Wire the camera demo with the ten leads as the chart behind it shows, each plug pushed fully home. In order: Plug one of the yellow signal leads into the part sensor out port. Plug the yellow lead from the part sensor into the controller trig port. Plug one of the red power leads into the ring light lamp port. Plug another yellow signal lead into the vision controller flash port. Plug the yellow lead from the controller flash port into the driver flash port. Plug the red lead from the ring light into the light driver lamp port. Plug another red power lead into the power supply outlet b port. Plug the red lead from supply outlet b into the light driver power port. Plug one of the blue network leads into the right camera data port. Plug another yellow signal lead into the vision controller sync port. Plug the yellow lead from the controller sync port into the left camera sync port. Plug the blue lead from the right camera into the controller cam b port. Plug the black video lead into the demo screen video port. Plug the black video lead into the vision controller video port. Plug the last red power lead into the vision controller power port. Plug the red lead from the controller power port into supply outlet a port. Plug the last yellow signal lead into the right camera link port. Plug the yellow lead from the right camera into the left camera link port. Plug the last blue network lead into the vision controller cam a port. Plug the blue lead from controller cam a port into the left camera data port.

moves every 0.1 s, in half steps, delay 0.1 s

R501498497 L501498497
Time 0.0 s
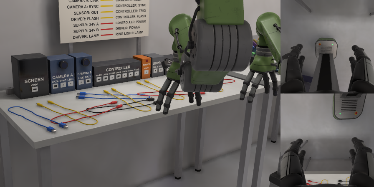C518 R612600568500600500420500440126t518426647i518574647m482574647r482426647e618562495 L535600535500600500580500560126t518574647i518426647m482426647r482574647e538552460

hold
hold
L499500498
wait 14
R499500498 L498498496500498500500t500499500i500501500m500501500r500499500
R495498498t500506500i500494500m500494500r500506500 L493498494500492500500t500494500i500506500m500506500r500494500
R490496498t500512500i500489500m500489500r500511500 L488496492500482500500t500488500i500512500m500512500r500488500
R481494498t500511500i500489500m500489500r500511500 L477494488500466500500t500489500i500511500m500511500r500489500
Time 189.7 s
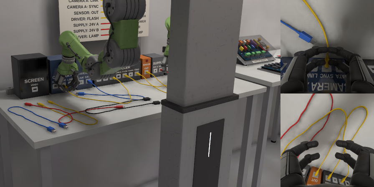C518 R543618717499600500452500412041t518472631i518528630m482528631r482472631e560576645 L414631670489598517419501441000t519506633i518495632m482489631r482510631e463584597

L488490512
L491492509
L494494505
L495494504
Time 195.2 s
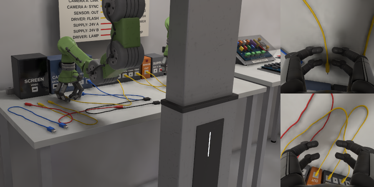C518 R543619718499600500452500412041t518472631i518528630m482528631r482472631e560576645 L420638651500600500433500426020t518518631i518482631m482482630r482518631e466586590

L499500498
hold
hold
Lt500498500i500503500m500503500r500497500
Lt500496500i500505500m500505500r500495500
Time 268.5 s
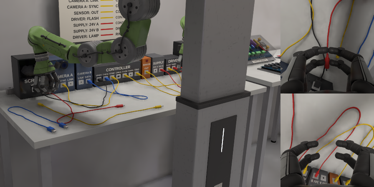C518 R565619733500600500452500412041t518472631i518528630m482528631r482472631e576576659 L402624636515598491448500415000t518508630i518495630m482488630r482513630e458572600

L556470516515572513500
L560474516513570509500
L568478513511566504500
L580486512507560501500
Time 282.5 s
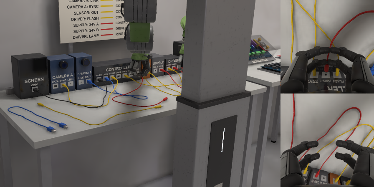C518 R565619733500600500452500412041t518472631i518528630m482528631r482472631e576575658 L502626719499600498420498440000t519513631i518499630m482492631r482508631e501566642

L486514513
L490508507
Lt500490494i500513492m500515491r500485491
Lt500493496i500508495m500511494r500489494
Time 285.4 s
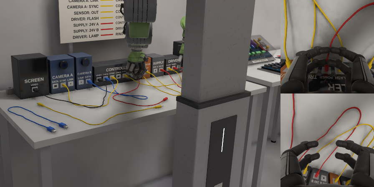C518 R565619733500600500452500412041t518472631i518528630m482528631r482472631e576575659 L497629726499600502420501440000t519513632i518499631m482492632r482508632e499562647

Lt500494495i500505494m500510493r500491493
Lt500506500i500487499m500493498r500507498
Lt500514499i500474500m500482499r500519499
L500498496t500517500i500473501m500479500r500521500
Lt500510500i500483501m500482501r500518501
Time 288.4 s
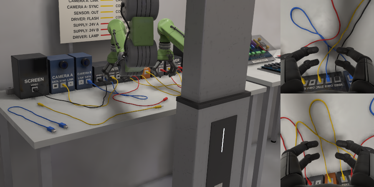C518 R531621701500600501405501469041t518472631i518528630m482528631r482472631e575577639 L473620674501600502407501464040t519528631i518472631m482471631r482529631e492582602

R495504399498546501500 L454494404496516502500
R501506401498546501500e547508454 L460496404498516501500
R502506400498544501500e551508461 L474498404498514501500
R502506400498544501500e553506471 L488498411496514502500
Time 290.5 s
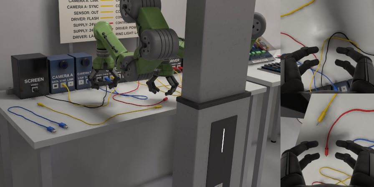C518 R528627649500600500409501542041t518472631i518528630m482528631r482472631e599582626 L462618638500600500401501483040t519528631i518472631m482471631r482529631e499578575

hold
R502506499500502500500t500507499i500495500m500495500r500505500
R502514499500504500500
R500520500501506502500i500495500m500495500r500505500
R500526500501506502500i500495500m500495500r500505500
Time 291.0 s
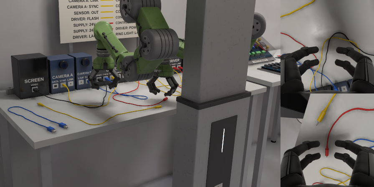C518 R528628649501600500410501543032t518477630i518525630m482525631r482475631e599583626 L462618638501600500401501483040t519528631i518472631m482471631r482529631e499579575

R502528499500506500500i500495500m500495500r500505500
R502526499500504500500t500501500i500495500m500495500r500505500
R502524499t500502500i500495500m500495500r500505500
R502524499t500503500i500495500m500495500r500505500
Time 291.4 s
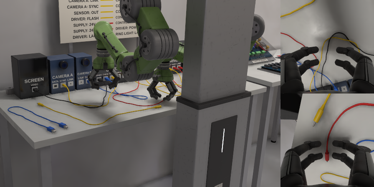C518 R528634649500600500411500547024t518479630i518519630m482519631r482481631e600585625 L462618638501600500401501483040t519528631i518472631m482471631r482529631e499579575

R502516499501502502500t500504500i500495500m500495500r500505500
R502510499t500504500i500495500m500495500r500505500
R502506499500500500500t500504500i500495500m500495500r500505500
Rt500504500i500495500m500495500r500505500
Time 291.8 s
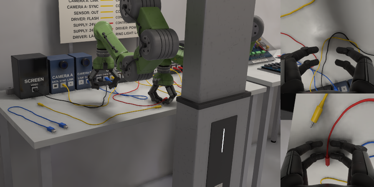C518 R528638649500600500412500548014t518483630i518513630m482513631r482487630e601586625 L462618638501600500401501483040t519528631i518472631m482471631r482529631e499578575

Rt500504500i500495500m500495500r500505500
Rt500504500i500495500m500501500r500499500
Rt500504500i500495500m500501500r500499500
Rt500504500i500495500
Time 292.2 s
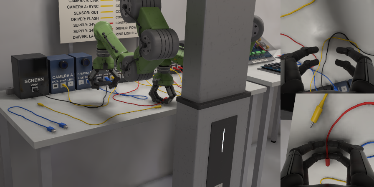C518 R528638649500600500412500547004t518488630i518508630m482510631r482490631e600586625 L462618638500600500401501483040t519528631i518472631m482471631r482529631e499579575

R501502497t500504500i500495500
Rt500504500i500495500
Rt500501499i500497498m500498499r500502499
Rt500505496i500491494m500491495r500509495
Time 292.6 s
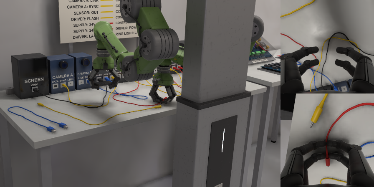C518 R528638649499600500412500547000t518491631i518506631m482511631r482489631e600586625 L462618638500600500401501483040t519528631i518472631m482471631r482529631e499579575

Rt500509494i500486490m500486492r500514492
R502500499t500511493i500484489m500485491r500515491
R502494499i500485490r500514492
R502486499t500508495i500487492m500489494r500512494
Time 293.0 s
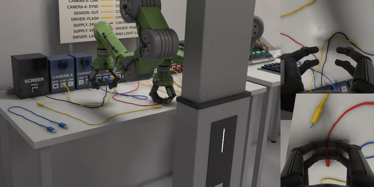C518 R528638649500600500412500547000t518492630i518505630m482508629r482491629e601586625 L462619638501600500401501483040t519528631i518472631m482471631r482529631e499579575

R500470500t501505498i500491496m500493497r500507497
R500456500t501504498i500493497m500495498r500506498
R499458498i500492496m500494497r500506497
R499468498t500506497i500491495m500493496r500508496
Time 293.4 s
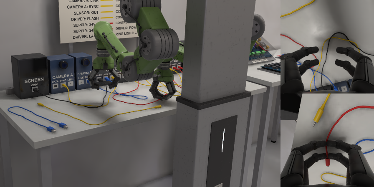C518 R528632649500600500412500547000t519491631i518505631m482508630r482491630e600584625 L462618638501600500401501483040t519528631i518472631m482471631r482529631e499579575

R500484500t500505497r500507496
R502494499
hold
hold
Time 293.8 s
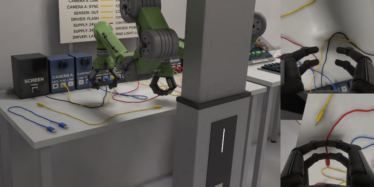C518 R528628649500600500412500547000t519491631i518505631m482508630r482491630e600582625 L462618638501600500401501483040t519528631i518472631m482471631r482529631e499579575

R501492506500494500500
R501482517500488500500
R505468535502480499500
R505458550502474499500
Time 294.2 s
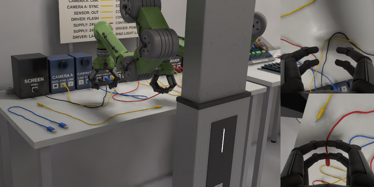C518 R529625652500600500409500541000t519491631i518505631m482508630r482491630e599581625 L462618638500600500401501483040t519528631i518472631m482471631r482529631e499579575

R504452566500474500500t500506497r500508496
R503452578500474500500t500507496i500489493m500491495r500509495
R502456587502472499500t500508495i500488492m500490494r500511494e444488521
R502464591502472499500t500509494i500486491m500488493r500512493
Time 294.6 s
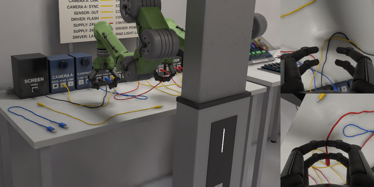C518 R529615668500600500402500522000t519492631i518505631m482508630r482491630e590578625 L462618638500600500401500483040t519528631i518472631m482471631r482529631e499579575

R503472593502470499500i500485490m500487492r500514492
R504478595502470499500t500510493i500483489m500486491r500515491
R505486597502470499500
R505494597502470499500
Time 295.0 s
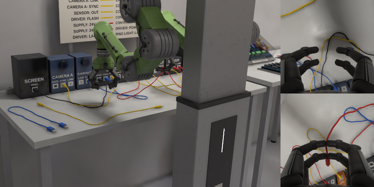C518 R530609689500600499400500500000t519492631i518505631m482508630r482492630e578575633 L462619638500600500401501483040t519528631i518472631m482471631r482529631e499578575

R507500598503468501500
R510508599503468501500
R514516597503470501500e476508562
R517522595503470501500
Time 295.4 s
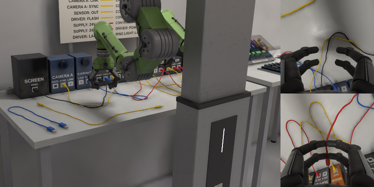C518 R532610710500600499403500476000t519492631i518505631m482508630r482492630e570575648 L462619638500600500401501483040t519528631i518472631m482471631r482529631e499579575

R518530591504470500500e485508559
R519538588504472500500
R517544585504474500500
R514548577504476500500
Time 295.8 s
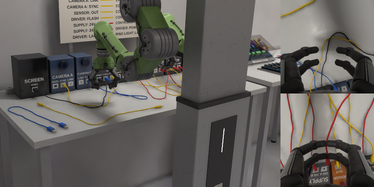C518 R536618731500600498411499455000t519492631i518505631m482508630r482492630e566576662 L462619638500600500401501483040t519528631i518472631m482471631r482529631e499578575

R505548564506482499500
R497542550507488497500
R490528535509494496500
R484518523507498497500
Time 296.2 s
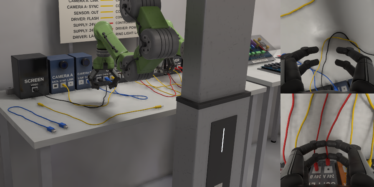C518 R537627744502600500417502445000t519492631i518505631m482508630r482492630e564580673 L462619638500600500401500483040t519528631i518472631m482471631r482529631e499578575

R486510513
R492504506
Rt500509494i500486491m500488493r500512493
R499500498t500506497i500490495m500492496r500508496
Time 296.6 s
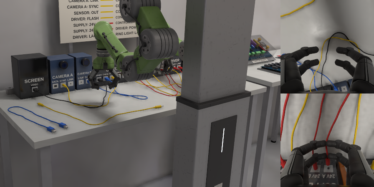C518 R535630747503600502417504444000t519492631i518505631m482508630r482492630e562580676 L462619638501600500401501483040t519528631i518472631m482471631r482529631e499578575

Rt500505497i500492496m500494497r500506497
R499498498502500499500i500491495
R499498498m500493496r500507496
hold
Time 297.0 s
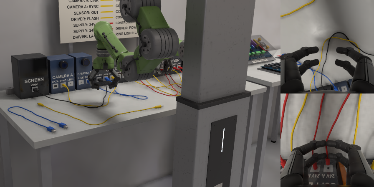C518 R534630748503600503417505444000t519491631i518505631m482508630r482491631e562580675 L462619638500600500401500483040t519528631i518472631m482471631r482529631e499578575

hold
hold
R503498497
hold
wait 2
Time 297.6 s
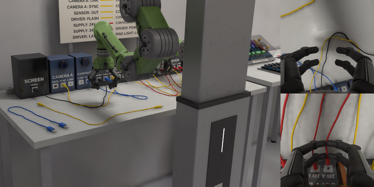C518 R535630747503600503417505444000t519491631i518505631m482508630r482491631e562581675 L462619638501600500401501483040t519528631i518472631m482471631r482529631e499578575

R499498498
R497496499
R496496502
R497494503500502500500
R496496506
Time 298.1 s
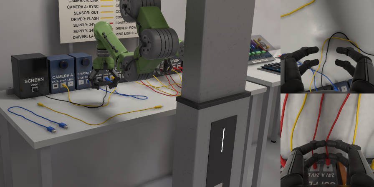C518 R534629748503600503417505444000t519491631i518505631m482508630r482491631e561580675 L462619638501600500401501483040t519528631i518472631m482471631r482529631e499578575

R494498507
R494500507501500502500
R493500508
R492498510t500507496i500490494m500492496r500509495
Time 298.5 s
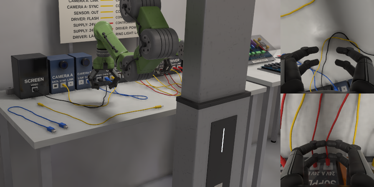C518 R533629749503600503417504445000t519491631i518505631m482508630r482491631e561579677 L462618638500600500401500483040t519528631i518472631m482471631r482529631e499578575

R490496511t500508495i500488492m500490494r500511494
R491494513t500509494i500487491m500489493r500512493
R489492514t500510494i500485490m500487492r500513492
R489492514t500511493i500484489m500486491r500515491
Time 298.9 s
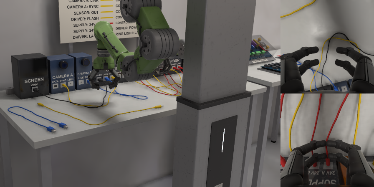C518 R533629750503600503417504445000t519492631i518505631m482508630r482491630e560579678 L462618638500600500401500483040t519528631i518472631m482471631r482529631e499578575

Ri500483488m500485490r500515490
R495496504
R498498501
R501500497m500485491
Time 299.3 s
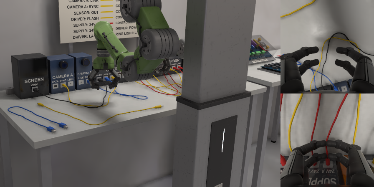C518 R532629751503600503417504445000t519492631i518505631m482508630r482492630e560578679 L462618638500600500401500483040t519528631i518472631m482471631r482529631e499578575

R502500495
hold
hold
Rt500509494i500486491m500488493r500512493 L499500512501508502500
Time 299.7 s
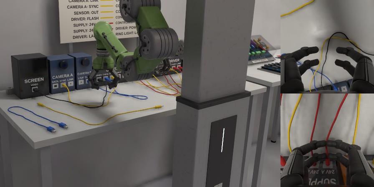C518 R532630751503600504417504445000t519492631i518505631m482508630r482492630e560579678 L462619638501600500401501483040t519528631i518472631m482471631r482529631e499578575

Rt500503496i500494494m500495496r500505495 L497500528501520502500
Rt500490501i500510499m500509500r500491500 L505502540500536500500
R503498497t500482500i500522500m500519501r500482501 L518504540500548500500
R504496494t500481500i500523500m500520501r500481501 L541506518502556499500
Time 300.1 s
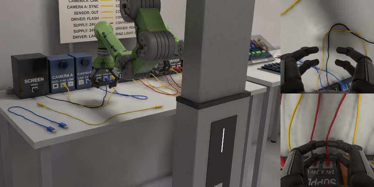C518 R532630751503600503417504445006t519487631i518509630m482512629r482488629e560579678 L462619645500600500400500503040t519528631i518472631m482471631r482529631e497578579

R506494493r500483501 L565506492502558499500
R507490490t500496500i500506500m500505500r500492500 L578504473502556499500
R508482488r500498500 L581504465502554499500e520504447
R511474482497500503500t500501500r500501500 L581506461500554500500e514506445
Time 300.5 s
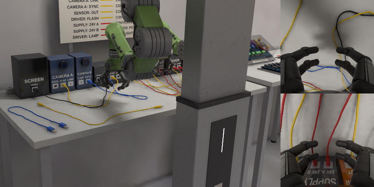C518 R533628749503600504417504445041t519471631i518528630m482528630r482470631e561579677 L477620643500600500411500545040t519528631i518472631m482471631r482529631e500577574

R518470472495500504500r500502500 L582508458500552500500e506506447
R527466459495500503500e508496490 L583508460499552498500e499508450
R535468447495500503500 L583508460499552498500e491506456
R533476452 L581508461499548498500e485512463
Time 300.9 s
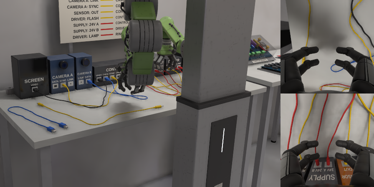C518 R538621742500600501416501445040t519472631i518528631m482528630r482472631e564578673 L495622635500600500435499576040t519528631i518472631m482471631r482529631e502579562

R525484464 L577508462499544498500e480516472
R513494481 L567514469499534498500e479514483
Re501492497 L556516479499520498500
R500500500 L538516487499508498500
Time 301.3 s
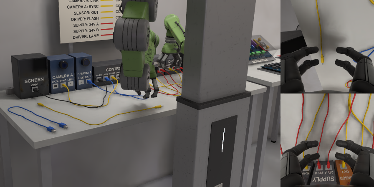C518 R542619736499600500416500445040t519472630i518528631m482528630r482472631e567579667 L510625628499600500460499592040t519528631i518472631m482471631r482529631e497582555

L521512493
L509506496499500498500
hold
hold
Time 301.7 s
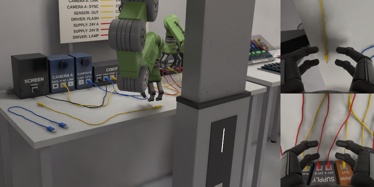C518 R542619736500600500417500445040t519472630i518528631m482528630r482472631e567578667 L514627627500600500462500593040t519528631i518472631m482471631r482529631e495583555

L501500497
Lt500498500i500503500m500503500r500497500
L501504497500498500500t500495500i500505500m500505500r500495500
L500510496500494500500i500505500m500505500r500495500
L501516493500490500500i500505500m500505500r500495500
